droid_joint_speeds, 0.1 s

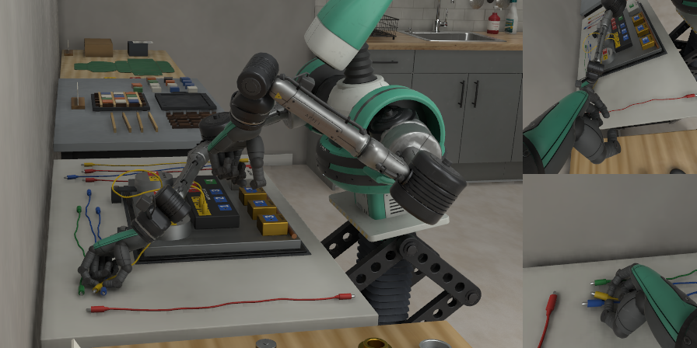R joints 83 -4 -94 60 29 -60 123, 645 164 -2, 26 47 -84, 88 -48 0, 0, tips 18 35 105, 21 56 108, 7 44 66, -9 40 59, -21 41 53. L joints 74 80 -32 101 114 -107 -41, 401 372 262, -14 16 -98, -32 93 20, 11, tips 17 -28 107, 17 -66 108, 6 -43 74, -10 -40 66, -21 -39 59. Torso joints 195. Base. Camera 705 1623 680, -24 -93 -29, -97 24 4

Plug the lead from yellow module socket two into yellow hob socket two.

[0.00, 0.00, 0.00, 0.00, 0.00, 0.00, 0.00, 1.00, -0.005, 0.019, 0.002, -0.002, -0.012, -0.001, 0.000, 0.010, -0.009, 0.000, 0.000, 0.000, -0.001, 0.008, -0.013, 0.00, 0.00, 0.00, 0.00, 0.00, 0.00, 0.00, 0.88, 0.000, 0.000, 0.000, 0.000, 0.000, 0.000, 0.000, 0.000, 0.000, 0.000, 0.000, 0.000, 0.000, 0.000, 0.000, 0.000, 0.000, 0.000, 0.00]
